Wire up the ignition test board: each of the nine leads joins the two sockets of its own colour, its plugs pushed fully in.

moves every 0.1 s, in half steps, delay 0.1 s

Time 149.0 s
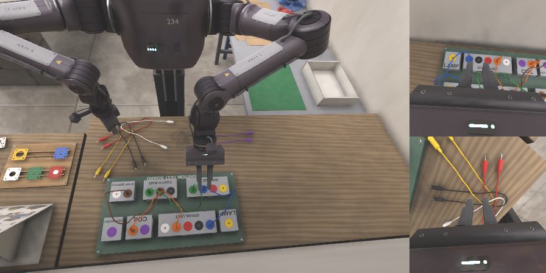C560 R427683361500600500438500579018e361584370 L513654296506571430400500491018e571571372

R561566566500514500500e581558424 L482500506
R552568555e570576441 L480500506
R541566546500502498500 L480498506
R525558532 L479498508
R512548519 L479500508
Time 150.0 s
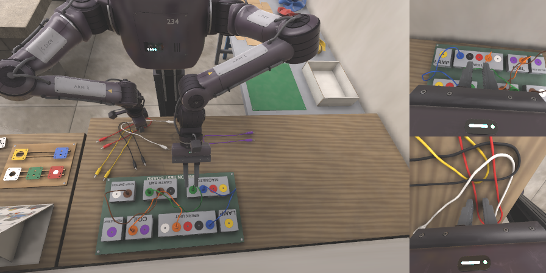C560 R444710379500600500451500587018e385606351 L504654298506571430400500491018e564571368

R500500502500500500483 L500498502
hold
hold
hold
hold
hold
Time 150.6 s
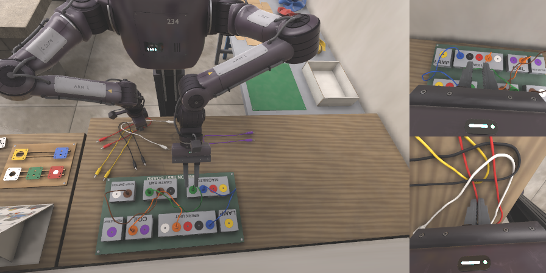C560 R444710379500600500450500587002e385606351 L504654298506571430400500491018e564571368

R500496498
R495478486
R487452471500498500500
R477422452500490498500e446430527
R472400438499482494500e427420552
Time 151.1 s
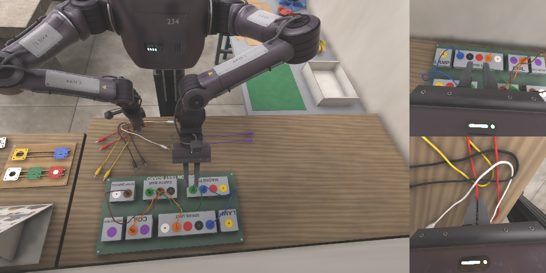C560 R442702374500600500449500586002e381602352 L504654298506571430400500491018e564571368

R469392433497472492500e417428571
R469392433497462490500e420444580
R469392433495452486500e425462590
R471390431492444483500
R471390431490442483500
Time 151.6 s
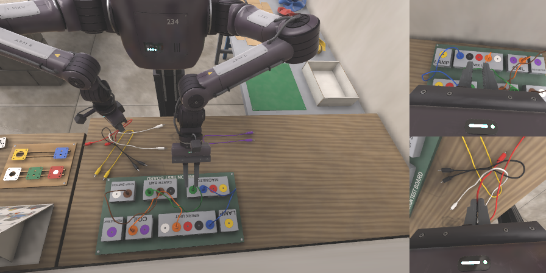C560 R434673356511599499423510563002e359584372 L504654298506571430400500491018e564571368

R471392431488440485500
R471392431486440485500
R471392431484442483500e492480525
R471390431482442484500e498464518
R473392434478442484500e509454509
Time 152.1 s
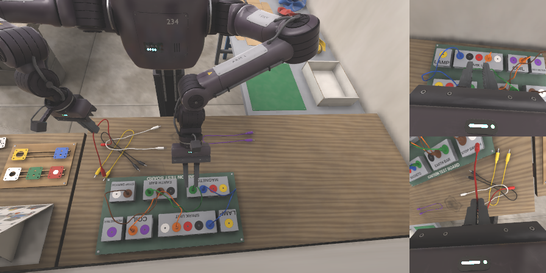C560 R425643336529596498405529511002e351582387 L504654298506571430400500491018e564571368

R479392448476442484500e513452507
R486392463474444484500e515456505
R502392478472446485500e514460503
R517392486472446485500
R531392485470446485500e527448493
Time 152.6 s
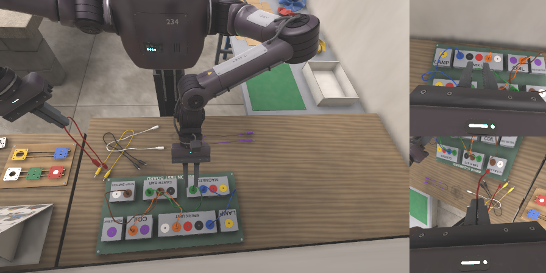C560 R421613324545589496420539454002e353571390 L504654298506571430400500491018e564571368

R540396480468448485500e533444493
R548414473466450485500e533456487
R557440466464450485500
R566468459462452484500
R574490454462454484500
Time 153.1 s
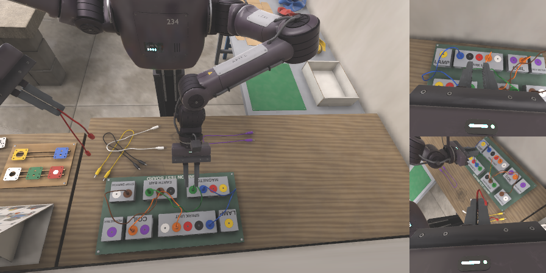C560 R434590316560580495458525413002e361559388 L504654298506571430400500491018e564571368

R583500447464462485500
R593500443469470489500
R599500440477478492500
R601500440483484494500
R599500440
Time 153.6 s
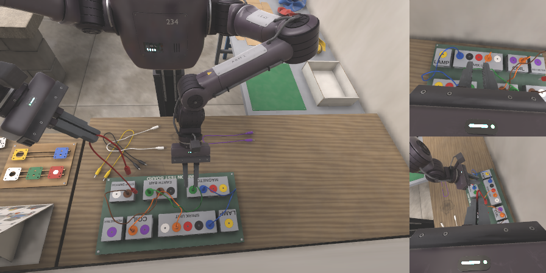C560 R458590300569572495490503401002e370558375 L504654298506571430400500491018e564571368

R595500442
R587500447498502498500
R580500452
R568500459
R559500464 L498498502
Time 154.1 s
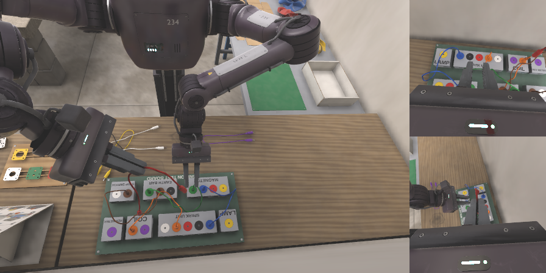C560 R482590285570571494492500400002e392556361 L504654298506571430400500491018e564571368

R549498471 L483504496
R540500478 L465512489
R526500483 L444518481
R517500488 L431522477e428514467
L438520480e435516472
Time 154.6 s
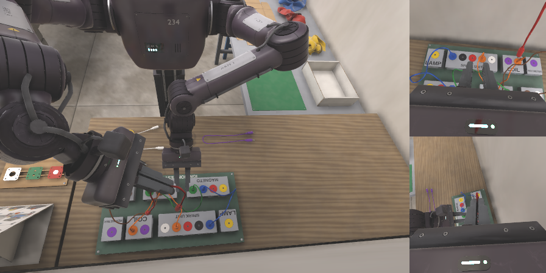C560 R493590277570571494491500400002e408557355 L495658294506571430400500491018e557573363

R500498502 L454512486
L478506496
hold
hold
hold
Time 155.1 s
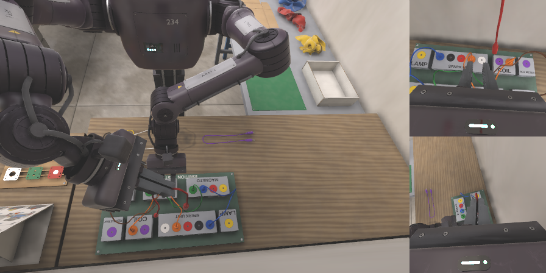C560 R494590277570571494491500400002e410557355 L487660291506571430400500491018e546576359

hold
hold
R496500504
R497500506
hold
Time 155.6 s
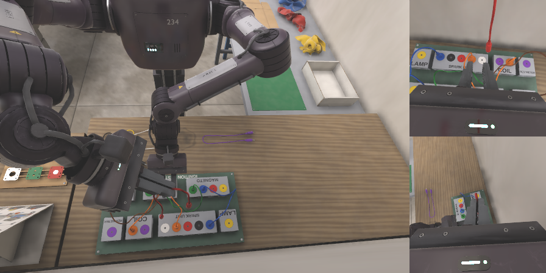C560 R494590277570571494491500400002e409557355 L487660291506571430400500491018e546576359

hold
hold
hold
hold
hold
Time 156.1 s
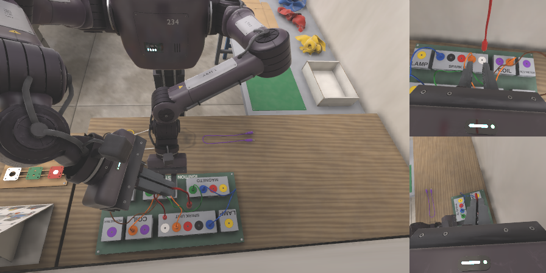C560 R493590277570571494491500400002e409557355 L487660291506571430400500491018e546576359

hold
hold
hold
hold
hold
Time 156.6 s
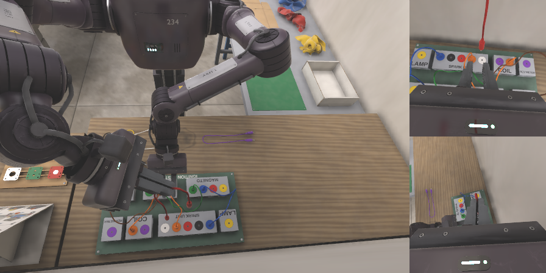C560 R493590277570571494491500400002e409557355 L487660291506571430400500491018e546576359

hold
hold
hold
hold
hold
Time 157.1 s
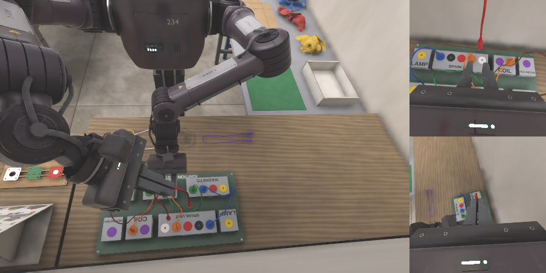C560 R493590277570571494491500400002e409557355 L487660291506571430400500491018e546576359

hold
hold
hold
hold
hold
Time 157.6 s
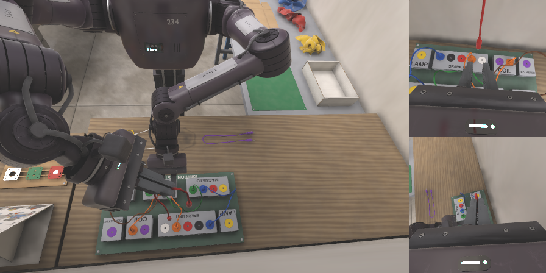C560 R493590277570571494491500400002e409557355 L487660291506571430400500491018e546576359

hold
hold
L502508480500500500518
L506516455
L506518441
R500500502 L506514439498500500500
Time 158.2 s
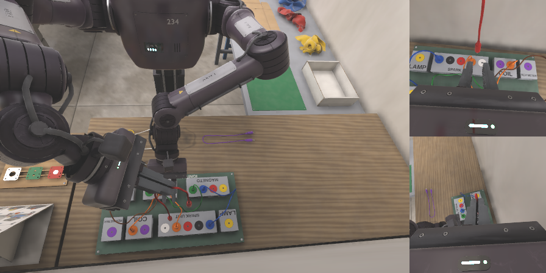C560 R493590277570571494491500400002e409557355 L488662286506571430400500491018e546578358

L506508455
L503500472
hold
L500498500
hold
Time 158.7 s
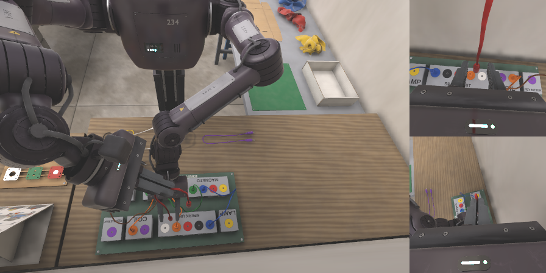C560 R493590277570571494491500400002e409557355 L489665275506570429400500491036e543581357

hold
hold
L504502500500500500464
L506504499
L504502500
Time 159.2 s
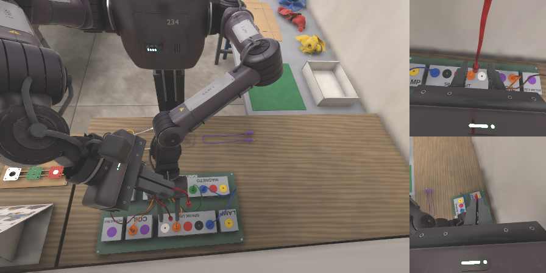C560 R493590277570571494491500400002e409557355 L489665274506570429400500491036e543581357

hold
hold
hold
hold
R522512500 L524508498
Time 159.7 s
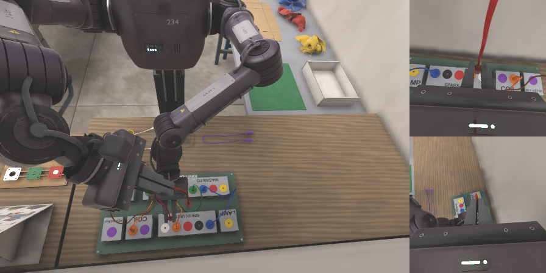C560 R493590277570571494491500400002e409557355 L489666274506570429400500491012e543582357

R544528496 L546520493498500500500e522504504
R558550492 L558538492496500500500
R557562490 L556552492496500500500
R544566494 L542560496496500500500
R526558497 L526556497496500498500e512546497
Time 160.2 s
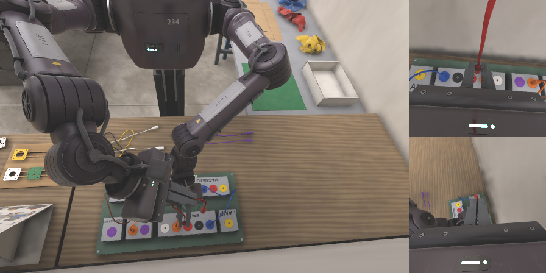C560 R506602274570571494492500400002e417562351 L502676272506569428400500491012e549584358

R508542503 L510540501e506540497
R498524504 L502524504498500500500e504532496
R497508506
hold
hold
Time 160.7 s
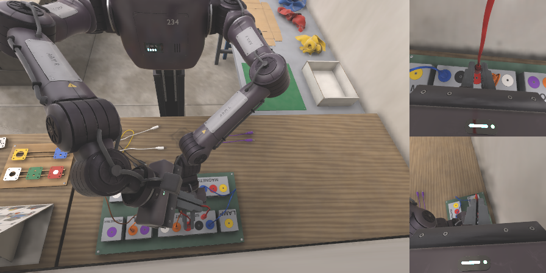C560 R508611274570571494491500400002e417567349 L504684271506567426400500491012e552592358

hold
hold
hold
L498498502
L496498502
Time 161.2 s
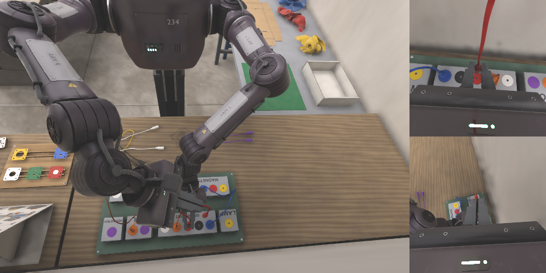C560 R508611274570571494491500400002e417567349 L504684271506567426400500491012e552592358

hold
hold
L500498502
hold
hold
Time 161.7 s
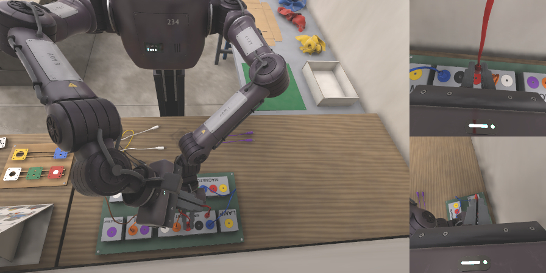C560 R508611274570571494491500400002e417567349 L504684271506567426400500491012e552592358

hold
hold
hold
R498508504 L499512510
R499516506 L498524516
